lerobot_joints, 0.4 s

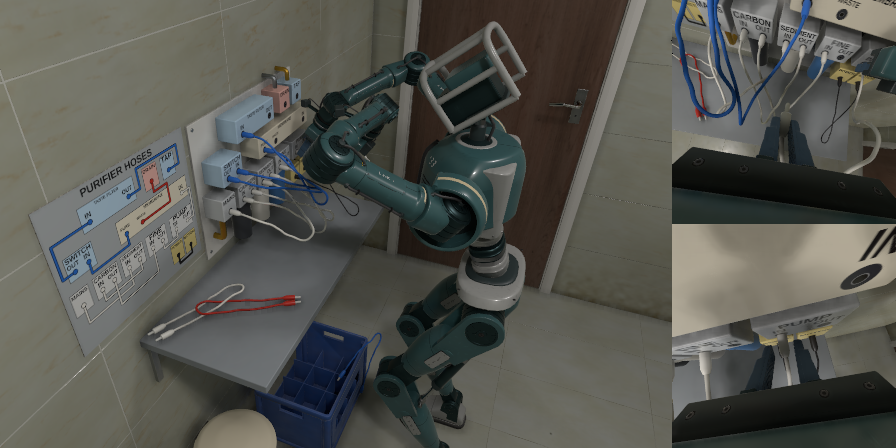R joints 123 31 -121 98 85 -61 69, 579 -150 1049, 54 -3 -84, -3 -100 2, 28. L joints 124 28 -86 125 91 -92 97, 379 54 1141, 58 -2 -81, -2 -100 1, 13. Torso joints 372. Base. Camera -67 1208 1763, 30 -77 -56, -93 -37 1
{"right_j1.pos": 123.5, "right_j2.pos": 31.0, "right_j3.pos": -121.2, "right_j4.pos": 97.8, "right_j5.pos": 85.0, "right_j6.pos": -60.9, "right_j7.pos": 69.3, "right_grip.pos": 25, "left_j1.pos": 124.3, "left_j2.pos": 28.0, "left_j3.pos": -86.3, "left_j4.pos": 125.3, "left_j5.pos": 90.9, "left_j6.pos": -92.3, "left_j7.pos": 96.8, "left_grip.pos": 12, "t1.pos": 372.0, "forward.pos": 0.0, "left.pos": 0.0, "turn_left.pos": 0.0}

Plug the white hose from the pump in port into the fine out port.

{"right_j1.pos": 131.0, "right_j2.pos": 35.4, "right_j3.pos": -119.6, "right_j4.pos": 104.5, "right_j5.pos": 92.0, "right_j6.pos": -66.2, "right_j7.pos": 66.8, "right_grip.pos": 25, "left_j1.pos": 122.6, "left_j2.pos": 23.9, "left_j3.pos": -89.7, "left_j4.pos": 121.7, "left_j5.pos": 86.1, "left_j6.pos": -89.3, "left_j7.pos": 96.5, "left_grip.pos": 0, "t1.pos": 371.1, "forward.pos": 0.3, "left.pos": 0.0, "turn_left.pos": 0.0}
